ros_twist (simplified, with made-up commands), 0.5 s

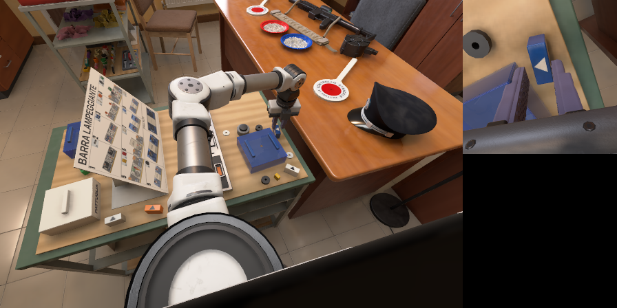R 722 -347 65, 0 1 -100, -17 -99 -1, 26. Base. Camera 239 -18 669, 54 -15 -83, -26 -97 0

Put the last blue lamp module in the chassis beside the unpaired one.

twist: {linear: {x: 0.000, y: -0.002, z: -0.052}, angular: {x: 0.00, y: 0.00, z: -0.02}}
gripper: {position: 0.026}
cmd_vel: {linear: {x: 0.000, y: 0.000}, angular: {z: 0.000}}
